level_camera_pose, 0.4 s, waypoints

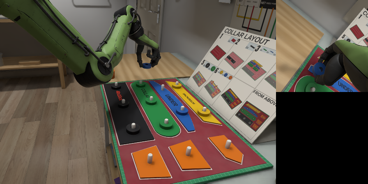R 49 291 845, -1 100 0, 94 1 33, 34, tips 15 21 124, 24 70 125, 6 71 125, -10 43 56. Base. Camera 397, 2 45 89, 100 -3 0
R512573461499600500594501533034t500500500i500500500m500500500r500500500 B500500500

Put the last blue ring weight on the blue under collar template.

R530578443500600501599501487019t501512498i499494499m500495499
